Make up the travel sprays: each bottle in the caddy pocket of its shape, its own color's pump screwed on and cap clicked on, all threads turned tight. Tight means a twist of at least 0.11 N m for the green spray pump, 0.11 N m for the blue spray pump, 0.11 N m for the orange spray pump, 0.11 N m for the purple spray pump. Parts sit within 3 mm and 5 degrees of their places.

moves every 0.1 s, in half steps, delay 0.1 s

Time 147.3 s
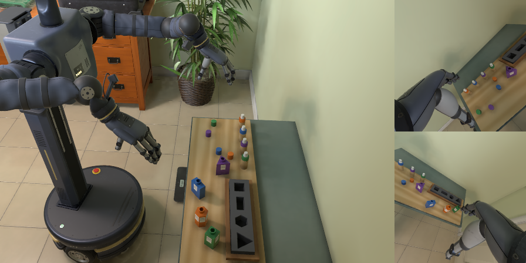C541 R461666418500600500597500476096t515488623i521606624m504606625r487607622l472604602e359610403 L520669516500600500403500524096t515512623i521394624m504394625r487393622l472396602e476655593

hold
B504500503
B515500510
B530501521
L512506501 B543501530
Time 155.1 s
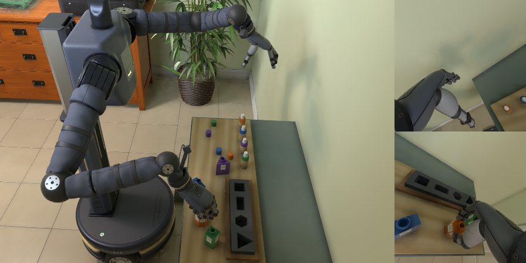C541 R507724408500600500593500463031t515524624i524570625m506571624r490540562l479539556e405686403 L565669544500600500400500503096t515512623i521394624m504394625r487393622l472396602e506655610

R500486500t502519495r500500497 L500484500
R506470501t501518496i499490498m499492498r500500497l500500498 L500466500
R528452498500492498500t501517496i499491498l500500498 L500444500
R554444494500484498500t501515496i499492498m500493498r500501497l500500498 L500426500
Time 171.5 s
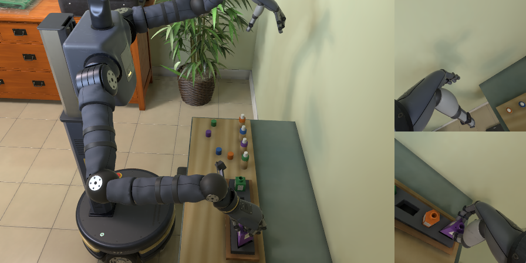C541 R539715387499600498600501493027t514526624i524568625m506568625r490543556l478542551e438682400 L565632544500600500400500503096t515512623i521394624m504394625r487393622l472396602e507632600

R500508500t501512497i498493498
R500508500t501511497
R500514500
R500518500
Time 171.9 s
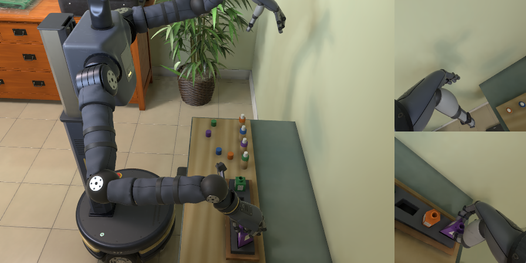C541 R539717387499600498600501493028t514526624i524568625m506568625r490543556l478542551e438683400 L565632544500600500400500503096t515512623i521394624m504394625r487393622l472396602e507632600

R500520502t501513497i498491498m501493498
R498520502t501515497
R498518500t501516496m501492497
R500514500t501515496m501493497
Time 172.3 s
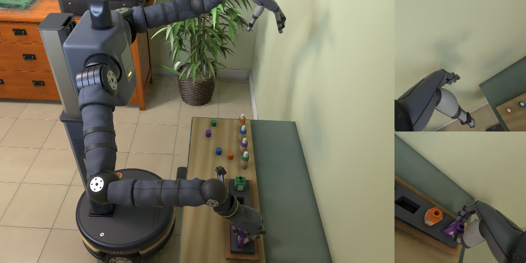C541 R539722387499600498600501493027t514526624i524568625m506568625r490543556l478542551e438685401 L565632544500600500400500503096t515512623i521394624m504394625r487393622l472396602e507632600

Rt501514497i498492498m501493498
Rt501513497m501494498
hold
Rt501512497i498493498
Rt501509498i498495499m501496499
Rt500503500i499498500m500499500
Rt500499500i500501500m500501500
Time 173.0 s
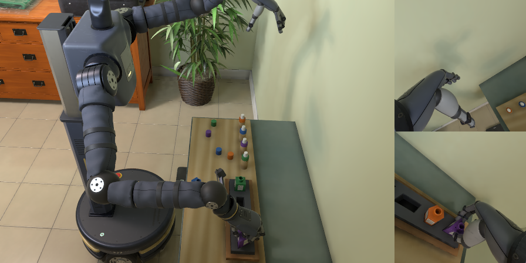C541 R539723387499600498600501493028t514525624i525568625m506568625r490543556l478542551e438685401 L565632544500600500400500503096t515512623i521394624m504394625r487393622l472396602e507632600

Rt500498500i500502500m500502500
R500496500t500497500i500503500m500504500
R500486500t500496500i500504500m500505500
R498470502t500498500m501503500r500499502l500499501
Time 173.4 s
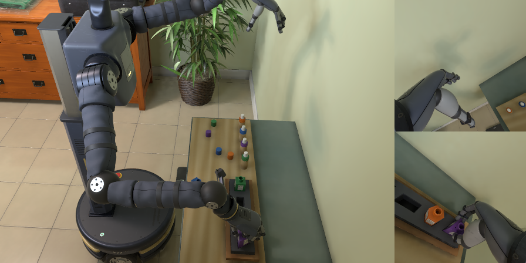C541 R539722387499600498600501493034t514522625i525571625m506571625r490543556l478542551e438685401 L565632544500600500400500503096t515512623i521394624m504394625r487393622l472396602e507632600

R491452514500494500500i499501500m501500500
R480444529500488500500r500498506l501498505
R462466553500480500500t501501500m500499500r500500504l500499504
R450490572502470500500r500499503l500499503
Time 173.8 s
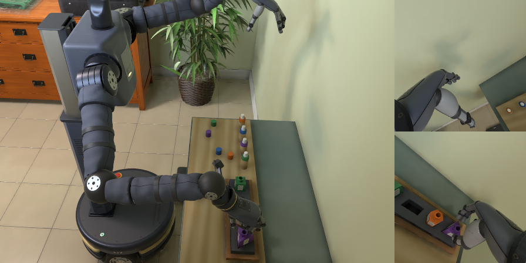C541 R536712392500600498600500499037t514521624i524573625m507573625r490541560l478540554e433681398 L565632544500600500400500503096t515512623i521394624m504394625r487393622l472396602e507632600

R444506582502466502500r500500502l500500502
R444510582502468502500r500500502
R444510582502468500500r500500502l501500502
R445510584502466500500r500500502
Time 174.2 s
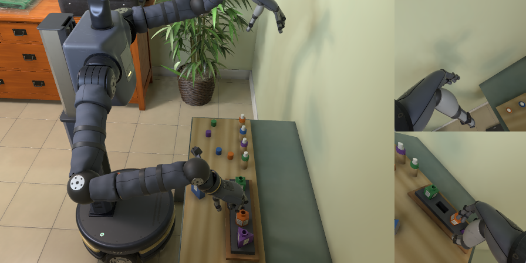C541 R524714409500600499597500523036t515521625i524572625m506572625r490541563l478540557e422682398 L565632544500600500400500503096t515512623i521394624m504394625r487393622l472396602e507632600

R445510584502466502500r500500502l500500502
R446508581502468502500l500500502
R447508577502470502500r500499501
R452508570500472500500r500499501
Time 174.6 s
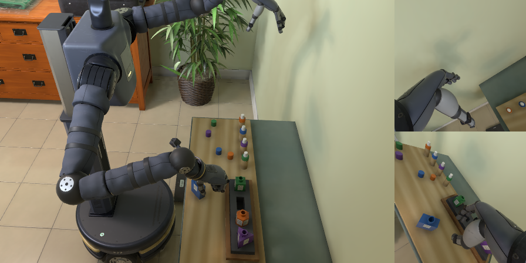C541 R512715428500600499588500547036t515521625i524572625m506572625r490541565l478539559e415685400 L565632544500600500400500503096t515512623i521394624m504394625r487393622l472396602e507632600

R464506553500478500500
R478504531502486502500
R491502514502494502500
hold
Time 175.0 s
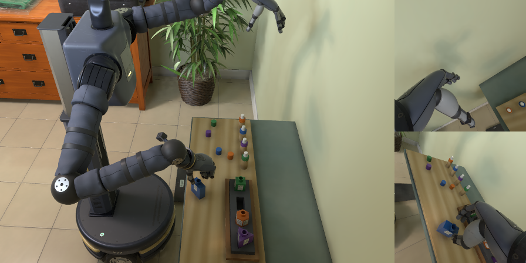C541 R505717438500600500581500559036t515521625i524572625m506572625r490540566l478539559e413686401 L565632544500600500400500503096t515512623i521394624m504394625r487393622l472396602e507632600

R500500500
hold
R500502500
R500510500
R498520500
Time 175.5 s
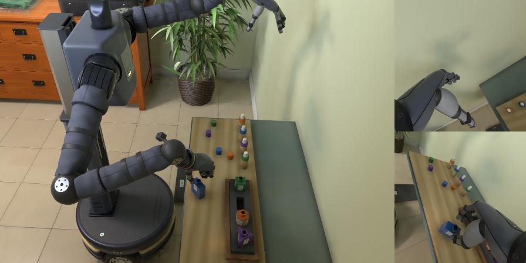C541 R505718438500600500581500559036t515521625i524572625m506572625r490540566l478539559e412687401 L565632544500600500400500503096t515512623i521394624m504394625r487393622l472396602e507632600

R498528500
R500530500t500505500i500495500m500496500
R500522500m500495500
R500516500t500505500i500494500m500495500
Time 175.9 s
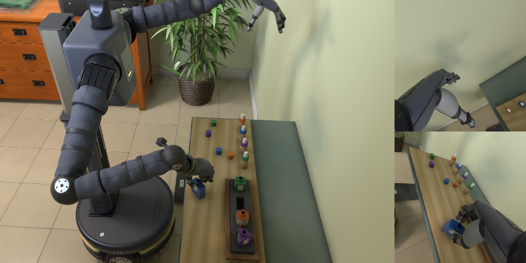C541 R504723438500600500581500559029t515525625i524569626m506569625r490540566l478539559e411689403 L565632544500600500400500503096t515512623i521394624m504394625r487393622l472396602e507632600

R500510500t500505500i500494500m500495500
R500504500t500505500m500495500
R500502500t500505499i499497499m500497499
Rt501515495i499493497m500494497r500500498l501500498
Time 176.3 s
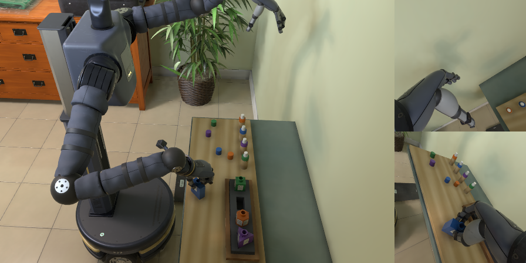C541 R504725438500600500581500559020t515529624i524564625m506565625r490540565l479539559e411689403 L565632544500600500400500503096t515512623i521394624m504394625r487393622l472396602e507632600

Rt502523491i498489496m499490495r500500497
Rt502521493i499490497m499491496l501500497
R500496500t502521493i498489497m499490496r500500497
R500486500t502522492r500500497l500500498
R504472499500504500500t502521492r500500497l500500498
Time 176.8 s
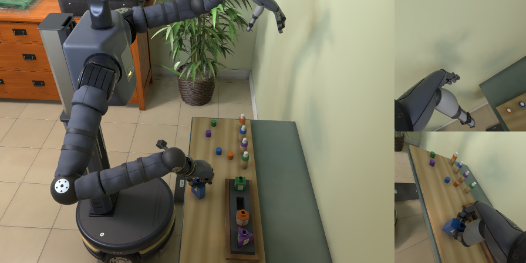C541 R504724438500600500581500559019t515530624i523564625m506564624r490540562l479539556e411689403 L565632544500600500400500503096t515512623i521394624m504394625r487393622l472396602e507632600

R521456491500512500500t502520493m500491497r500500497l500500498e523492491
R541448483500522500500t502519494i499490497l500501498
R563460472500534500500t502518494r500501497l500501498
R580480464500544500500t502517495m500492497l500501498
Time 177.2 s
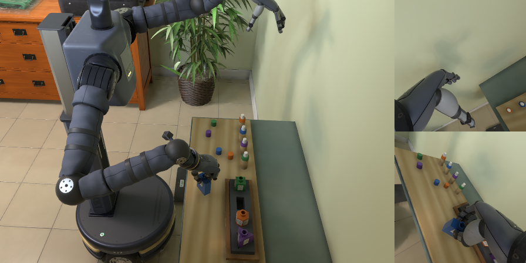C541 R513715434500600500589500545019t515531624i523564625m506564625r491540558l479540553e419686400 L565632544500600500400500503096t515512623i521394624m504394625r487393622l472396602e507632600

R588490460500548500500i499491497l500501498
R586494463500550500500t501516495r499501499e572512511
R582498464498546498500m500493497l500501499e570524522
R575502469498540498500t501516495i499492498r499501499
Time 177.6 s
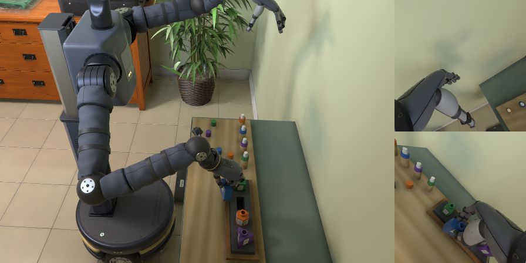C541 R532713425499600500599501510019t515530624i523564625m506564625r490541557l478541551e435687402 L565632544500600500400500503096t515512623i521394624m504394625r487393622l472396602e507632600

R553508478500530498500r500502499
R530512489500518498500
R511510495
R502502500500502500500
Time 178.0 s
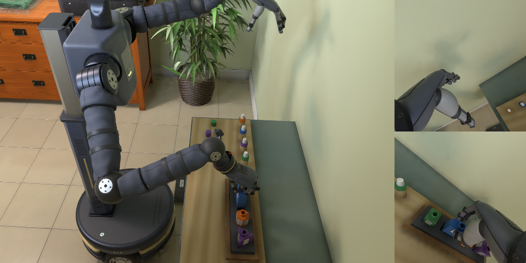C541 R540715422500600500600500495019t515530624i523564625m507565625r490543556l478542551e441690405 L565632544500600500400500503096t515512623i521394624m504394625r487393622l472396602e507632600

Rt502515495
hold
hold
R500504500502502498500
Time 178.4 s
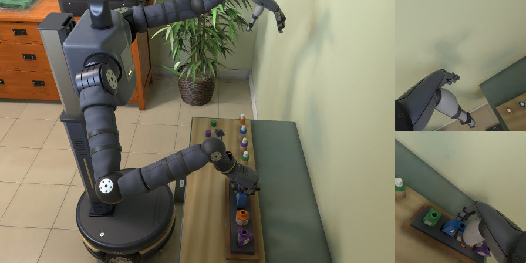C541 R540715422500600500600500494019t515530624i523564625m507564625r490543556l478542551e442690405 L565632544500600500400500503096t515512623i521394624m504394625r487393622l472396602e507632600

R500506500501502496500
R498508502501502496500t501516495i499491497m499492497
R500506502
R500508500
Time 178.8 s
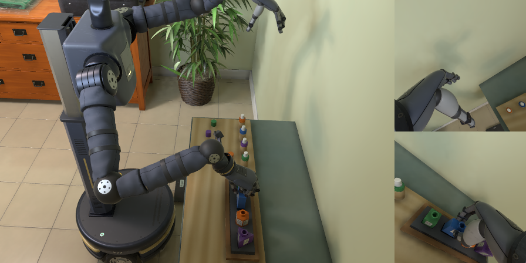C541 R540717422502600501600498493019t515530624i523564625m506564625r490543556l478542551e440691406 L565632544500600500400500503096t515512623i521394624m504394625r487393622l472396602e507632600

R500510500
R500514500t502517495
R500518500
R498520500
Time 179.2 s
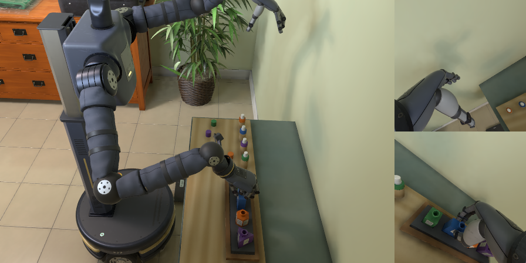C541 R540720422502600501600498493019t515530624i523564625m506564625r490543556l478542551e439692406 L565632544500600500400500503096t515512623i521394624m504394625r487393622l472396602e507632600

R498520500
R500518500
R500514500
hold
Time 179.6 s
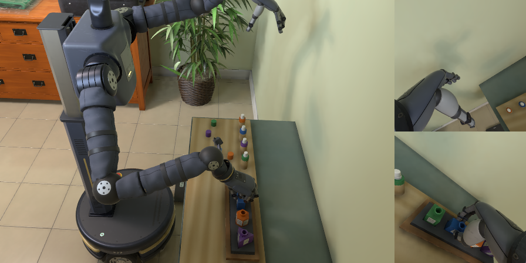C541 R540724422502600501600498493019t515530624i523564625m506564625r490543556l478542551e438694407 L565632544500600500400500503096t515512623i521394624m504394625r487393622l472396602e507632600

hold
Rt501513496i499494498m500494498
R500500500t500504499i500498499m500498499
Rt500499500i500501500m500501500
R500498500t500498500i500502500m500502500
R500486500t500497500i500503500m500503500
R501472504t500496500i500504500m500504500
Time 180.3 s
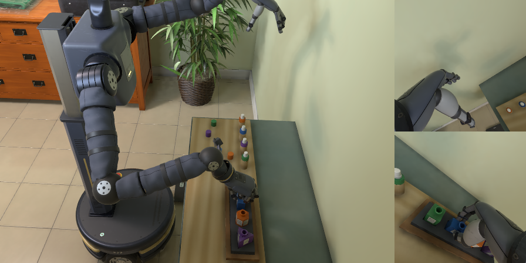C541 R540724422502600501600498493023t515528624i523566625m506566625r490543556l478542551e439693407 L565632544500600500400500503096t515512623i521394624m504394625r487393622l472396602e507632600

R504456518500492500500t500494500i500505500m500505500r500498504l501498502
R506452538500482500500i500504500r500499504l500499503
R512466565498470500500r500498507l501498506
R517484586498460500500
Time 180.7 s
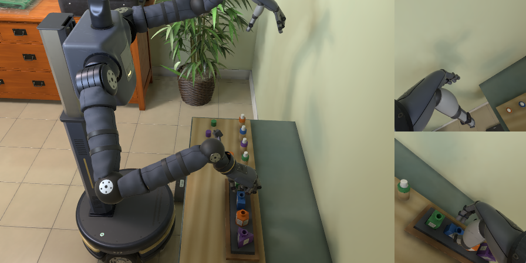C541 R541715428502600501600498502034t514522624i524571625m506571625r490542559l478540553e444691407 L565632544500600500400500503096t515512623i521394624m504394625r487393622l472396602e507632600

R519492594498456500500i500501500m500501500r500500504l500500502
R519494596500454500500t501499500r500500502l500500502
R519494596500454502500r500500502
R517494595498456502500l501499502
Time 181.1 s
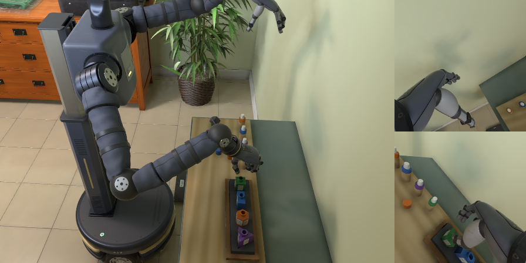C541 R545713449501600500593499536036t515521624i524572625m506572625r490541564l478540558e455693413 L565632544500600500400500503096t515512623i521394624m504394625r487393622l472396602e507632600

R516496591500458500500l500500501
R516500581500462500500r500500501l500500501
R512506557500474500500
R505510534500484500500
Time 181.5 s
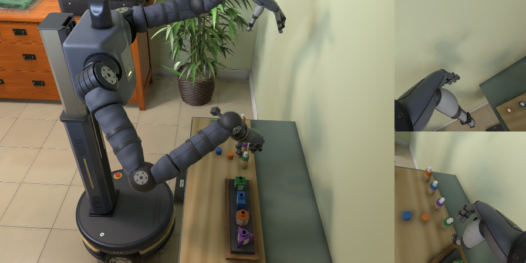C541 R549713468500600499578500562036t515521624i524572625m506572625r490541566l478539559e466694420 L565632544500600500400500503096t515512623i521394624m504394625r487393622l472396602e507632600

R501508512
hold
R500500500
hold
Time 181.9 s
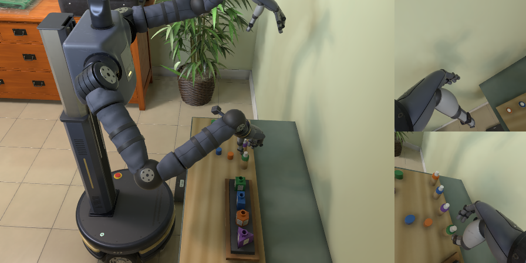C541 R549714471500600499575500566036t515521624i524572625m506572625r490541566l478539559e466695421 L565632544500600500400500503096t515512623i521394624m504394625r487393622l472396602e507632600

R500502500
R500514500
R500526498502500502500
R500534498
R500536500t500503500i500497500m500497500
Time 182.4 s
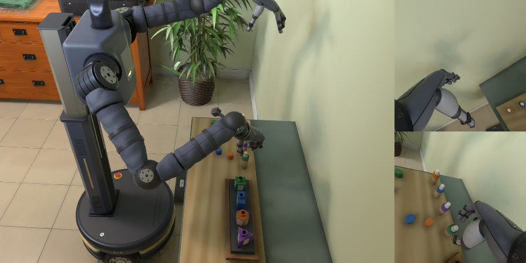C541 R549718470500600500575500566036t515521624i524572625m506572625r490541566l478539559e465696421 L565632544500600500400500503096t515512623i521394624m504394625r487393622l472396602e507632600

R500530500t500509500i500496500m500496500
R500522500t500504500m500496500
R500512500t500503500i500496500m500496500
R498506500t500502500i500496500m500496500
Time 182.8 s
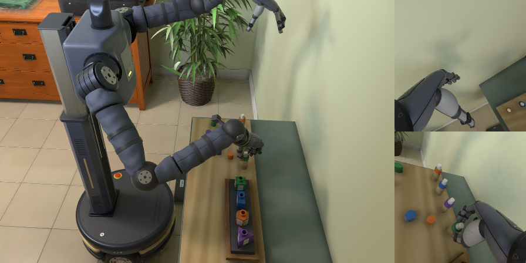C541 R549724470500600500575500566027t515527624i524568625m506568625r490541566l478539559e464698422 L565632544500600500400500503096t515512623i521394624m504394625r487393622l472396602e507632600

Ri500496500m500496500
R500500500t500503500
Rt501511497i499496499m500495498r500500499l500500499
Rt502523492i499490497m500490496r500500497l501500497
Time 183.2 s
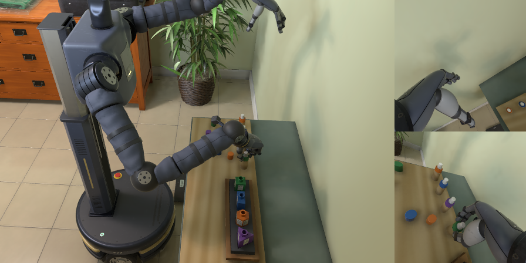C541 R549724470500600500575500566022t515528624i524565625m506565625r490541566l478539559e463698422 L565632544500600500400500503096t515512623i521394624m504394625r487393622l472396602e507632600

R500498500t502527490i498488496m500488495
R500484500t502523492m499489495r500500497
R500464500i498488496m499488495r500500497l501500498
R499438494500492500500t501520494m499489496l500500498
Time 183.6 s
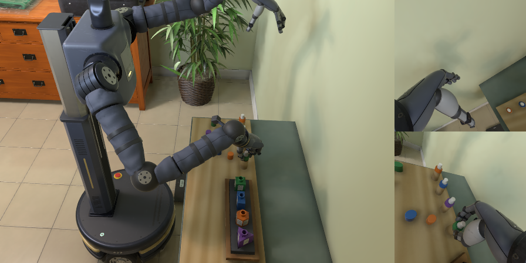C541 R549722470500600501575500566019t516531623i523565625m506564625r490541563l479539556e464697422 L565632544500600500400500503096t515512623i521394624m504394625r487393622l472396602e507632600

R495422485498478500500t501518494i499490497m500490497r500500497l500500498
R490436465500452500500t501516495i499491498m500492497r500500497l500500498
R486460446500426500500t501514495i499492498l500501498
R484476438500416500500t500512496i499493498m500493497r500501497l500501498
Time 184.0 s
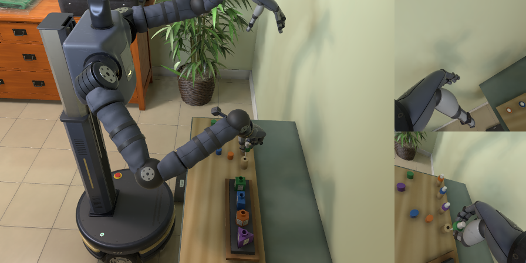C541 R548708465500600500555500583019t516530624i524564625m506564625r490540559l479539554e469688418 L565632544500600500400500503096t515512623i521394624m504394625r487393622l472396602e507632600

R484482438500414500500t500511497i499494498m500494498
R484486438500412500500t500511497l500501499
R485486440500412502500t501513497r499501499l500501499e544438503
R485490442500416502500e538422494
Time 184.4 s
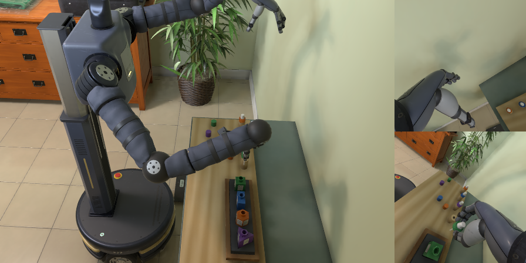C541 R544704451500600500492500600020t515529624i524564625m506564625r490541557l478541552e478678418 L565632544500600500400500503096t515512623i521394624m504394625r487393622l472396602e507632600

R486492444500424500500e532424495
R489500457500442500500e523446501
R493508475500464500500e515470503
R497508488498482500500t501511497r500501499e505488503
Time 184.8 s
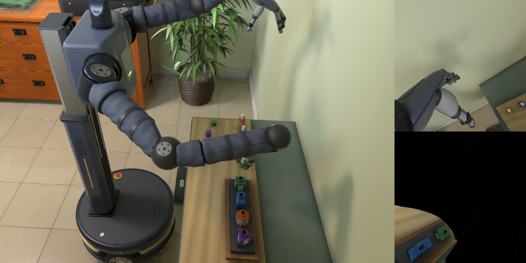C541 R541704440500600501445499584020t515530624i524564625m506564625r490542557l478541551e483666418 L565632544500600500400500503096t515512623i521394624m504394625r487393622l472396602e507632600

hold
Ri499495499
Rt500510497m501495498
hold
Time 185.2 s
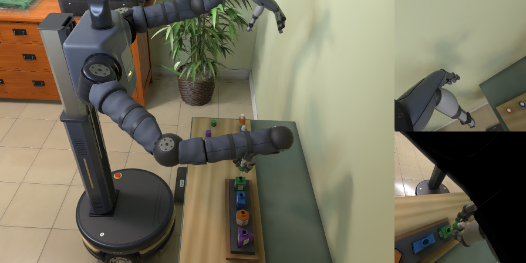C541 R541704439499600500441500581020t515530624i524564625m506564625r490543556l478541551e483665418 L565632544500600500400500503096t515512623i521394624m504394625r487393622l472396602e507632600

R500506500
R500512500e495498497
R500516500502500500500e497498497
R500518498e497498497
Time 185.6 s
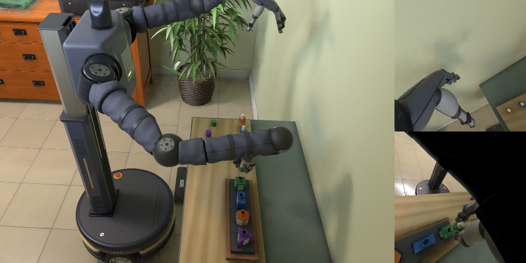C541 R541706439499600500441500581020t515529624i524564625m507564625r490543556l478541551e483665418 L565632544500600500400500503096t515512623i521394624m504394625r487393622l472396602e507632600

R498528500e497498497
R500534500e498500498
R500532500e498504500
R500526500e498506500
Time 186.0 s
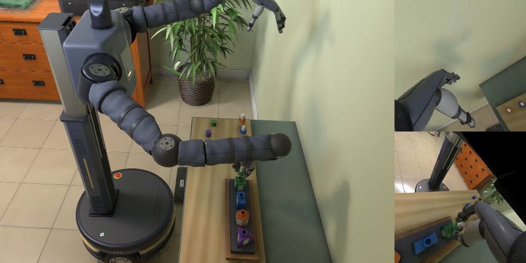C541 R541713439500600501441499581020t515529624i524564625m507564625r490543556l478541551e482665417 L565632544500600500400500503096t515512623i521394624m504394625r487393622l472396602e507632600

R500520500t501511497m499494498
R500514500
R500512500
R498510500
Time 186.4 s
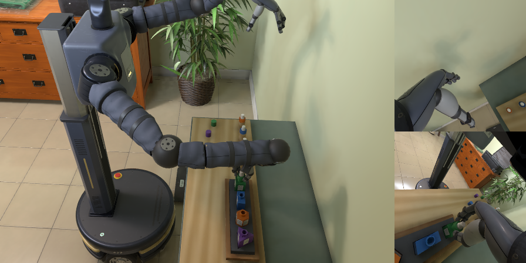C541 R541717439500600501441499581020t515529624i524564625m506564625r490543556l478541551e482666418 L565632544500600500400500503096t515512623i521394624m504394625r487393622l472396602e507632600

R498506500
R500502500500502500500
R500502500500516500500
R500502500500534500500
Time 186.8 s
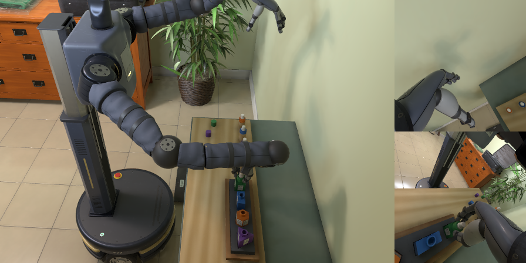C541 R541718439500600501443499582020t515529624i524564625m506564625r490543556l478541551e481667417 L565632544500600500400500503096t515512623i521394624m504394625r487393622l472396602e507632600

R498502500500556500500
R498504500500574500500
R498504498500584500500
R498502498500586500500
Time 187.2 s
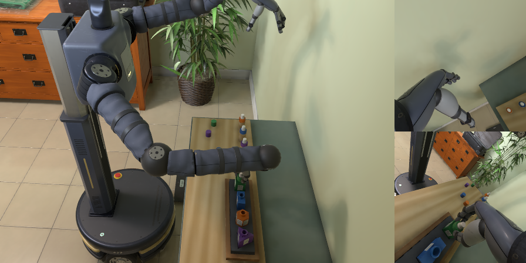C541 R541718439500600500485500599020t515529624i524564625m506564625r490543556l478541551e469669408 L565632544500600500400500503096t515512623i521394624m504394625r487393622l472396602e507632600

R498502500502586500500
R500502500502586500500
R498502500500586500500
R498502500500584498500
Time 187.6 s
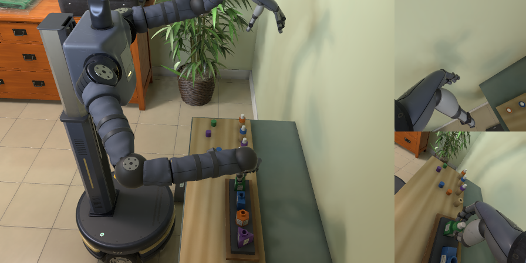C541 R541718439500600500548500588020t515529624i524564625m506564625r490543556l478541551e454667399 L565632544500600500400500503096t515512623i521394624m504394625r487393622l472396602e507632600

R498504500502580498500
R498504500502576500500
R498502500500574500500
R498504500500574500500e495488497
